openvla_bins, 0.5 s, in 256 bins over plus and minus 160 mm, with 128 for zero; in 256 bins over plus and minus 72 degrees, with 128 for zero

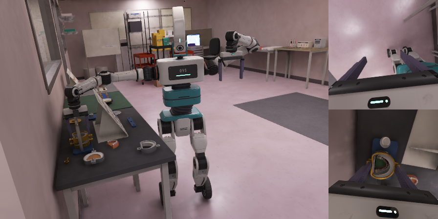R -502 146 1417, 7 95 32, 92 -19 35, 89. L 430 -204 1531, 7 95 32, -99 11 -11, 128. Base. Camera 1498, -7 -95 -32

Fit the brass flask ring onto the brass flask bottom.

128 136 130 128 128 128 153 128 128 128 128 128 128 255 128 128 128
